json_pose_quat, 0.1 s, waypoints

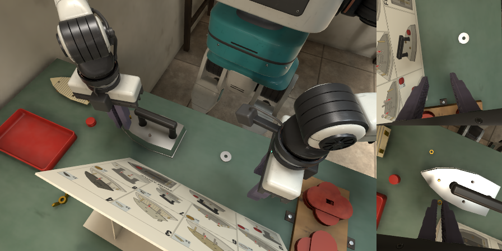R 487 -162 94, -4 -2 -100, -36 93 0, 9. L 458 187 114, 0 -1 -100, -99 -14 0, 46. Base. Camera 666 118 580, -46 -24 -86, -52 85 4
{"right": {"position": [0.487, -0.162, 0.094], "rotation": [0.021, 0.183, -0.983, 0.004], "gripper": 0.009}, "left": {"position": [0.458, 0.187, 0.114], "rotation": [0.002, 0.754, -0.657, 0.003], "gripper": 0.046}, "base": [0.000, 0.000, 0.000]}

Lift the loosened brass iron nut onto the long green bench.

{"right": {"position": [0.507, -0.218, 0.045], "rotation": [0.021, 0.084, -0.996, 0.004], "gripper": 0.007}, "left": {"position": [0.458, 0.187, 0.115], "rotation": [0.001, 0.750, -0.661, 0.002]}}
